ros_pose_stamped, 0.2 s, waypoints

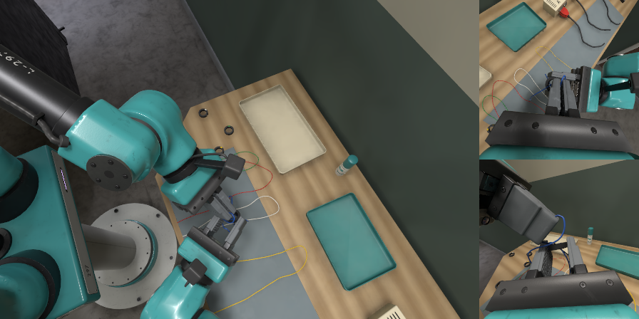R 548 -254 187, 87 49 10, 48 -87 9, 28. L 538 -240 232, 25 -68 -69, -87 -46 15, 3. Camera 528 -335 686, 16 34 -93, 89 -45 -1
right_pose: {position: {x: 0.5477, y: -0.2543, z: 0.1869}, orientation: {x: -0.639, y: -0.199, z: -0.727, w: 0.154}}
right_gripper: {position: 0.0278}
left_pose: {position: {x: 0.5384, y: -0.2402, z: 0.2322}, orientation: {x: 0.802, y: -0.449, z: 0.298, w: 0.258}}
left_gripper: {position: 0.0029}

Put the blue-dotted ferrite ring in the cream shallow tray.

right_pose: {position: {x: 0.5477, y: -0.2542, z: 0.1869}, orientation: {x: -0.639, y: -0.199, z: -0.727, w: 0.154}}
right_gripper: {position: 0.0000}
left_pose: {position: {x: 0.5384, y: -0.2403, z: 0.2321}, orientation: {x: 0.802, y: -0.449, z: 0.298, w: 0.258}}
left_gripper: {position: 0.0120}
